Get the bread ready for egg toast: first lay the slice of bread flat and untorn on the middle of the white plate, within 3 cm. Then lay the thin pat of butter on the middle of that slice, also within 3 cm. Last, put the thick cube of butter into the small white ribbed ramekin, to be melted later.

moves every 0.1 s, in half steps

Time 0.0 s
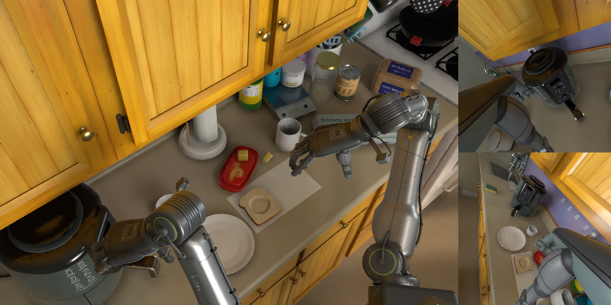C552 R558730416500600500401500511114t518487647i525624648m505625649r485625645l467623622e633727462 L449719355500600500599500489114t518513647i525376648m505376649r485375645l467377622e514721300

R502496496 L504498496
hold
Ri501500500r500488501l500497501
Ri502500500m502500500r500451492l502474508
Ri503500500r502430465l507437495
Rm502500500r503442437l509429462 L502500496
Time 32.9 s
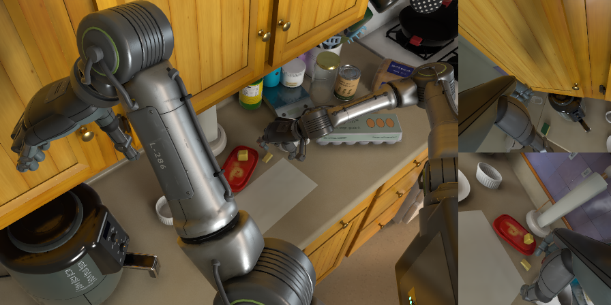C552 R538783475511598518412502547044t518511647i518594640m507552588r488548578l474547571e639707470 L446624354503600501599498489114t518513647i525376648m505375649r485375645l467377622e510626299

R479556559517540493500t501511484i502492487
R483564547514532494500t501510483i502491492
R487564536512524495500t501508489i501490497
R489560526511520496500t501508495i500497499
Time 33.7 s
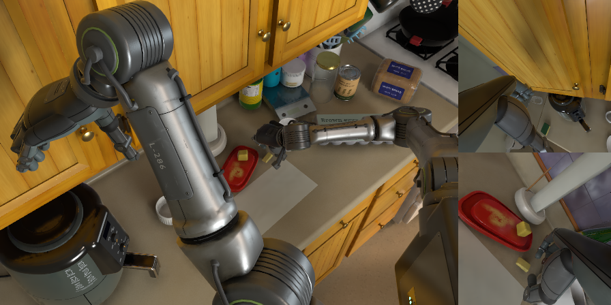C552 R535797484520595523424500565022t519526630i521579629m507552587r488548577l475547570e631736458 L446624353503600501599498489114t518513647i525376648m505375649r485375645l467377622e510626299

Rt501506498m500500501r500500501
Rt501502498i500501500m500500501r500500501l500500501
R501500498t500501500
R502510496500496500500
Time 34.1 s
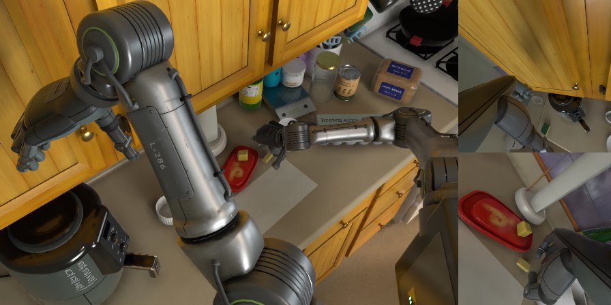C552 R535797485520595524424500565018t520530628i521580629m507552588r488548579l475547571e631737458 L446624353503600501599498489114t518513647i525376648m505375649r485375645l467377622e510626299

R502522496500494500500t500502499i500497499m500500499r500500499l500500499
R502532496500494500500t501505498i501495498m500500496r500500496l501500497
R502534496500494500500t501501500i500501500m500500501r500500501l501500500
R502532496t500500501r500500501l500500501
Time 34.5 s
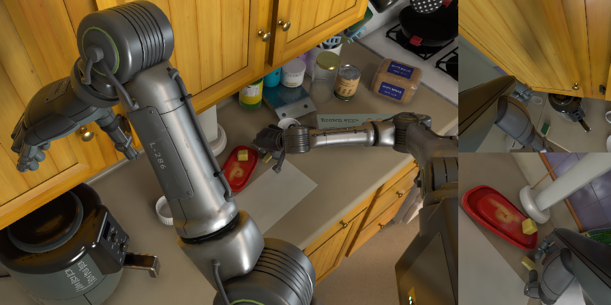C552 R535802484519595524422500562014t521532627i521578628m507551587r488548578l475547570e631740456 L446624353503600501599498489114t518513647i525376648m505375649r485375645l467377622e510626299

R502526496t500499501r500500502l500500502
R502518496
hold
R501502498i500500501
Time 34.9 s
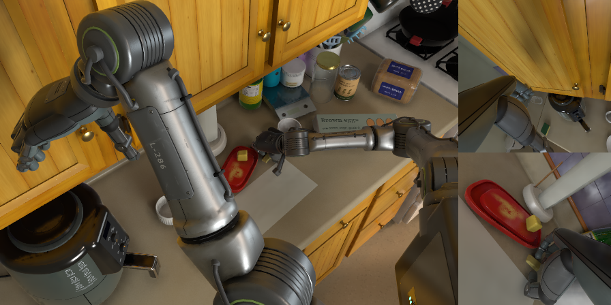C552 R535805484519595524421500562016t520532628i521580629m507551589r488548578l475547571e631743454 L446624353503600501599498489114t518513647i525376648m505375649r485375645l467377622e510626299

hold
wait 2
Rt500503500i500496500
Rt500505500i500495500
Ri500495500
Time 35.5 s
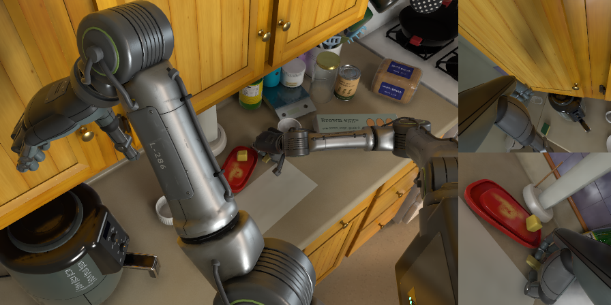C552 R534805484519595524421500562012t520534628i521577630m507551589r488548578l475547571e631743453 L446624353503600501599498489114t518513647i525376648m505375649r485375645l467377622e510626299

Ri501495500
Ri501495500
Rt500501500
Rt500502500i500497500
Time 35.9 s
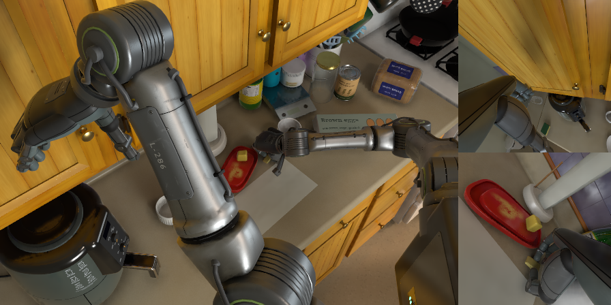C552 R534805484519595524421500562006t520538628i522572630m507551589r488548578l475547571e631743453 L446624353503600501599498489114t518513647i525376648m505375649r485375645l467377622e510626299

Rt500503500
Rt500503500
Rt500501499i500497499m500500499
Rt501502499i501496498m500500497r500500497l500500497
Ri501496498m500500496r500500496
Rm500500496l501500497
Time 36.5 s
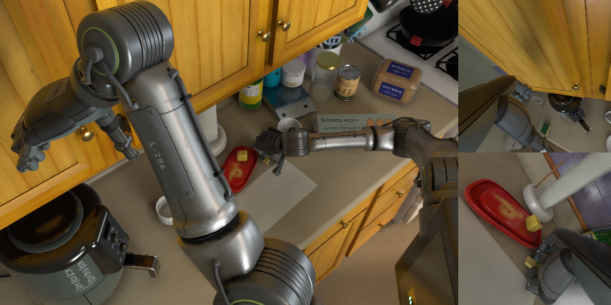C552 R534806484519595524421500562004t521539628i522570629m507551585r488548575l474547568e631743453 L446624353503600501599498489114t518513647i525376648m505375649r485375645l467377622e510626299

Ri500497499m500500496r500500497l501501497
Rt500502499i500497499m500500496r500501497
Rr500501497l500501498
Rt500502499m500501498l500501498
Rr500501498
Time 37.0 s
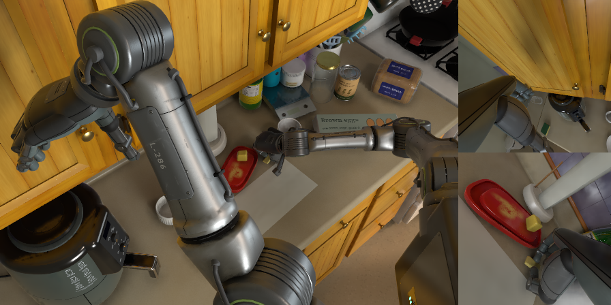C552 R534805484519595524421500562003t521540627i522569629m508552580r489549571l475548564e631743453 L446624353503600501599498489114t518513647i525376648m505375649r485375645l467377622e510626299

Ri500498500r500501499
R502494496
R502486496m500500501r499500501l500499501
R501478498t500502500
R501470498t500501500m500500502r500500501
